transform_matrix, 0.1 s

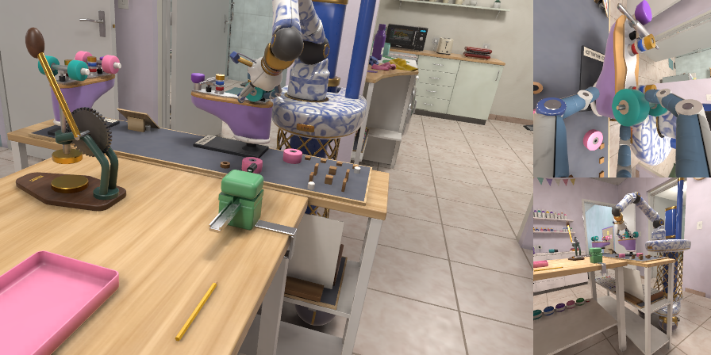R 416 -95 1002, -64 -48 -60, -76 45 46, 71, tips 0 -45 147, 36 25 146, -33 25 146. Base. Camera 1567 248 1246, -90 -22 -39, -27 96 10
matrix: -0.049 -0.763 -0.645 0.416 -0.755 0.450 -0.476 -0.095 0.653 0.464 -0.598 1.002; gripper: 0.071; thumb: 0.000 -0.045 0.147; index: 0.036 0.025 0.146; middle: -0.033 0.025 0.146
base: 0.000 0.000 0.000

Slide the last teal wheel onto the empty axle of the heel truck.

matrix: -0.048 -0.763 -0.645 0.430 -0.756 0.450 -0.476 -0.084 0.653 0.465 -0.598 1.015; gripper: 0.073; index: 0.038 0.023 0.147; middle: -0.037 0.024 0.146
